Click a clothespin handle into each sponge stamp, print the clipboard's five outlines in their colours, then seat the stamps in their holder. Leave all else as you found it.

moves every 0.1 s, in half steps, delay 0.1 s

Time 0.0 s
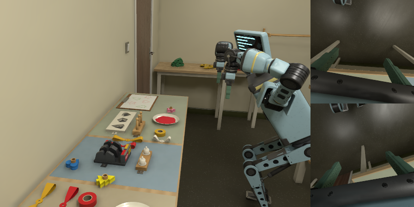C519 R603600653499600500473500404110e636567719 L599600570500600501474501404110e657560522

hold
R500496500 L500496500
R502482500e491504498 L502484500e497490496
R502468500e487500496 L502468500e497476494
R500456500e491488494 L500456500500500502500e499464496
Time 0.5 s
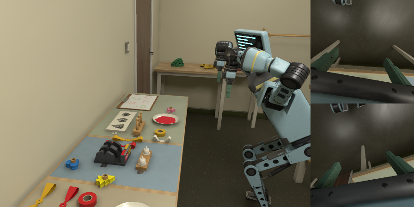C519 R604597653499600500473500404110e635567719 L599598570500600501474501404110e657559521

R502448500500500502500e494480489 L500448500e500460500
R502450500e498474490 L502450500e500458502
R500458500e500472492 L500458500e500460502
R498462500e501472494 L498462500e500462500
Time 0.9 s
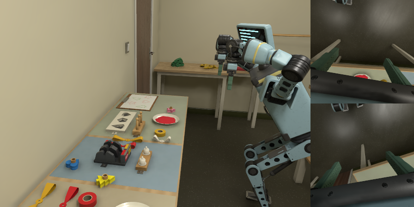C519 R604586653498600500473500404110e634563717 L600587570499600501474501404110e657550521

R498462500e501472494 L500462500e500462500
R500462500e501472494 L500460500e500462500
R500462500e501470494 L500462500e500462500
R500460500e501470494 L500462500e500460502
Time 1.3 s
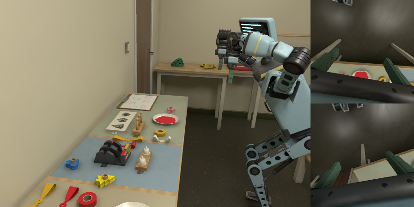C519 R604578653498600500473500404110e635557716 L599578570499600501474501404110e657542521

R498460500e501470494 L498460500e498460502
R498470500500500498500e499476496 L498468500e496462501
R498484500e498486498 L498482500500500498500e495472497
hold
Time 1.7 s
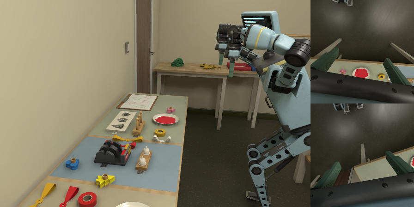C519 R603570653499600500473500404110e635550715 L599571570499600501474501404110e657533522

L498502500
hold
hold
hold
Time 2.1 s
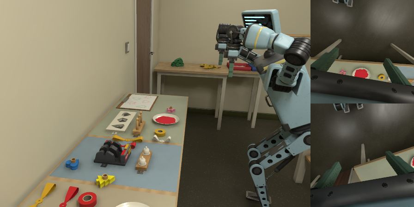C519 R603570653499600500473500404110e634550715 L599571570500600501474501404110e656532521

R503522504500500500492e501504516 L485498517500490500486
R508546509500500500476e502506532 L464498537500478500460
R512574518e507504548 L442496560498466500460
R514592522500500500476e512502555 L428496573498458500460e436466571
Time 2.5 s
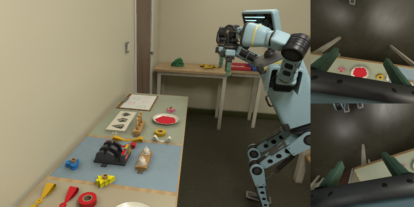C519 R604577654499600500473500404087e634551718 L594571575500600501485501401110e654528526

R517606523e506520552 L423498576500454502500e419490564
R516612521500500498479e497542547 L426498571500456502500e420502560
R516614521 L443498556500466502500e438506548
R517612523500500500481 L461500540500476502460e457508533
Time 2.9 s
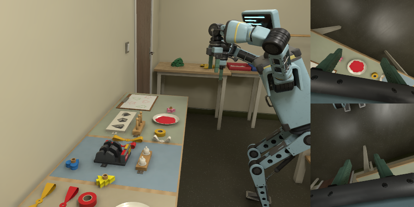C519 R608601659500600500473500404051e635556729 L578570591500600500517499401087e638524541

R518606521 L481500520500488502460e476506515
R516594517500500500493 L495498505500496500462
R512570512 L500498498502500500500
R508550509
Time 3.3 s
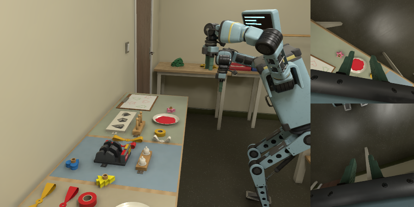C519 R612623664500600500473500404030e634567736 L574570595500600500526500403032e632525545

R503524506
hold
R500498500
hold
hold
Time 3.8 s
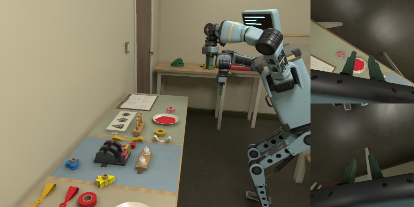C519 R612628665500600500473500404030e634571738 L574570595500600500525500403030e632525545

B501502500
B502504499
B504507498
B506511498
B507514498
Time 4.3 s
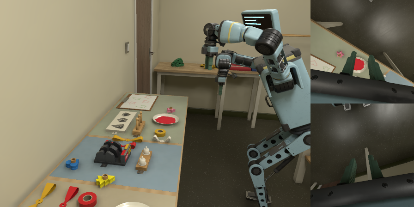C519 R611628664500600500473500404030e633571737 L573570594500600500525500403030e630525544

B508516497
B510519496
B511522496
B513525495
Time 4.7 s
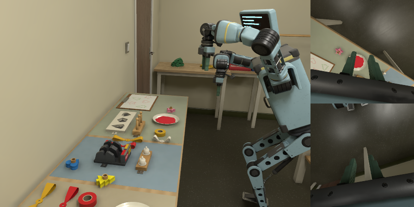C519 R606628659500600500472500404030e629571732 L567570589500600500524500403030e624525539

B514526495
B515528494
B516531494
B517533494
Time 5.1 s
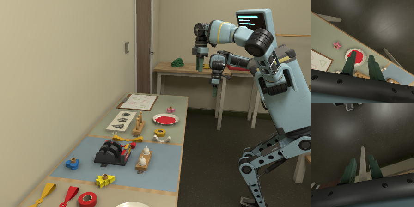C519 R598628651500600500471500404030e622571724 L557570582500600500522500403030e613525531

B518534494
B519535493
B519537492
B520538492
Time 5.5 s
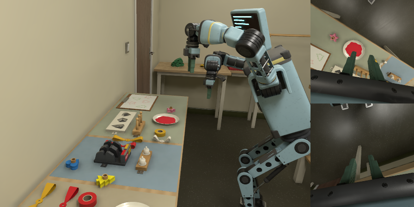C519 R586628641500600500469500405030e612571713 L544570573500600500520500402030e600525520

B520538493
B520539493
B520539492
B521539492
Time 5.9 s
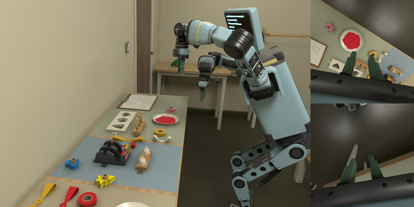C519 R573628630500600500467500406030e600571702 L530570563500600500518500402030e584525509

B521539492
B520538493
B520538493
B519537493
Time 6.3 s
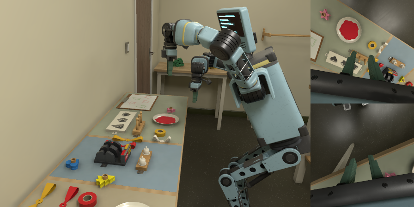C519 R560628619500600500464500407030e589571690 L515570553500600500516500401030e568525498

B518535493
B518534493
B517532494
B516530494
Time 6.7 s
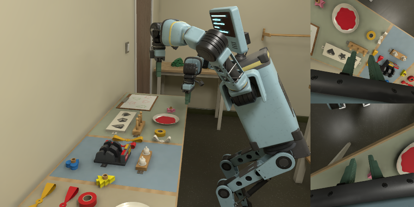C519 R547628610500600500462500407030e578571680 L501570544500600500514500401030e553525488

B515529494
B514527495
B512524496
B511521496
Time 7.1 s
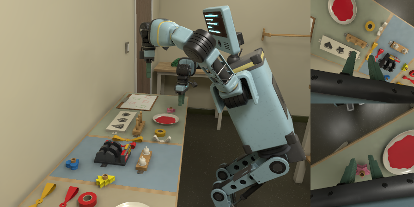C519 R537628602500600500461500408030e569571672 L489570537500600500512500401030e540525481

B510519496
B508516497
B507513497
B505510498
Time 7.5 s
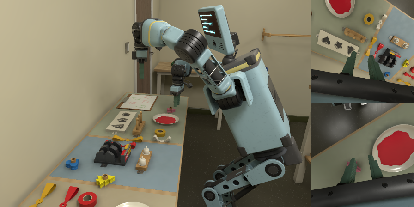C519 R530628597500600500460500408030e562571666 L482570533500600500511500401030e532525476

B504507499
B502504499
hold
hold
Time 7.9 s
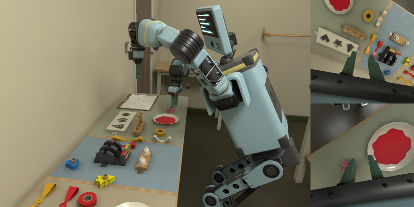C519 R527628595500600500459500409030e560571664 L479570531500600500510500401030e529525474

L500522502500504500500e488516490
L498550502500508500500e476532482
L494580501500512500500e474538481
L494600501500516500500
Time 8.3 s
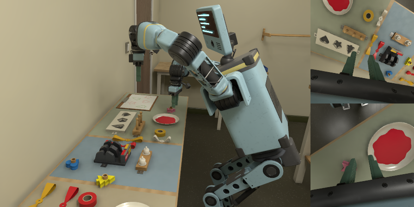C519 R528628595500600500459500409030e560571664 L479575532500600500507500400030e526528472

L496614503500518500500
L497616505500518500500
L495612505500518500500
L494602503500516500500
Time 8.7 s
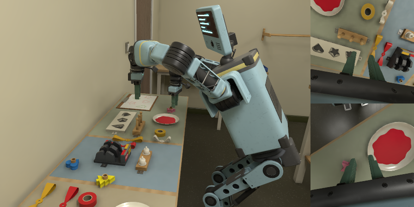C519 R527628595500600500459500409030e560571664 L478598533500600500494500400030e521536469

L496578501500512500500
L498554500500508500500
L500526502
hold
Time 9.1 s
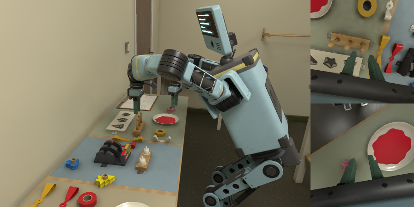C519 R527628595500600500459500409030e560571664 L477616533500600500485500401030e516542470

L500500500
hold
hold
hold
L502520498
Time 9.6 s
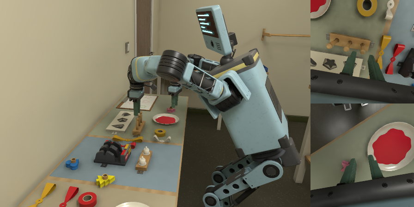C519 R527628595500600500459500409030e560571664 L477617533500600500485500401030e516542470

L502542498
L500560498
L500564498
L500556500
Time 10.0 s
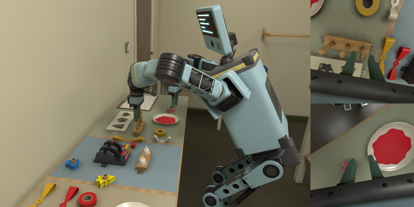C519 R527628595500600500459500409030e560571664 L478627533500600500485500401030e514545470

L500544500
L500526500
hold
hold
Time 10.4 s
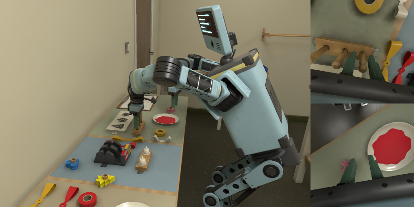C519 R527628595500600500459500409030e560571664 L478635533500600500485500401030e512548472

L500498500500502500470
hold
L500500500
hold
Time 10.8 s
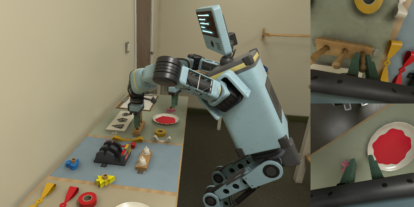C519 R527628595500600500459500409030e560571664 L478635533500600500484500401014e512548472

hold
hold
L500476500
L500448500
L500420500
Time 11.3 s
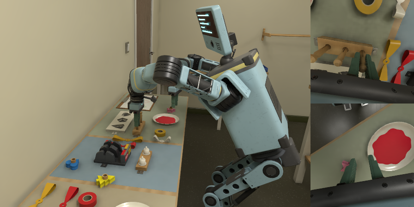C519 R527628595500600500459500409030e560571664 L477631533500600500484500401014e512547471

L501404494
L494398471
L489412443e533496451
L483444412500502500500
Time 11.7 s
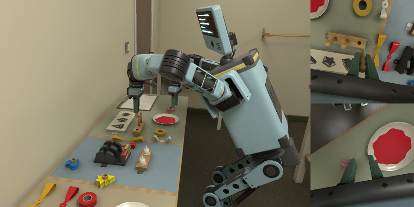C519 R527628595500600500459500409030e560571664 L477611528500600500484500401014e518541467

L479476388500504500500
L479496378500504498500
L477500376498504498500
L477500378498506500500
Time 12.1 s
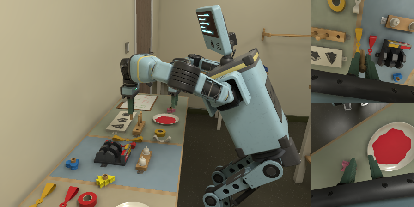C519 R527628595500600500459500409030e560571664 L473606504500600501481501402014e526548452

L477502376
L478502376498504500500
L478502376498504500500
L477500376498504500500
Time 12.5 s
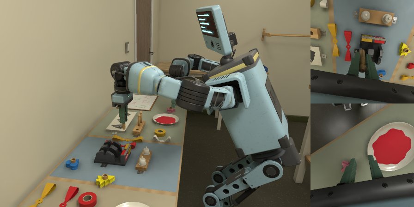C519 R527628595500600500459500409030e560571664 L468606478500600501477501403014e533560440

L477500376498504498500
L477500378498504498500
L477502376498504500500
L478512382498504500500
